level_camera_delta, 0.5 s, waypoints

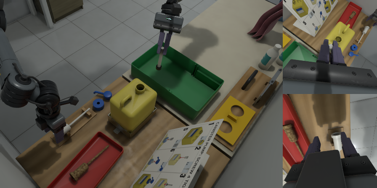R -266 793 367, -9 98 -15, -76 3 65, 56. L 112 570 591, -16 70 -69, -97 0 22, 10. Base. Camera 887, 6 82 58, 100 -7 0

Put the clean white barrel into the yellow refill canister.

R490501517502500501500 L500500500500500500490 B500500500
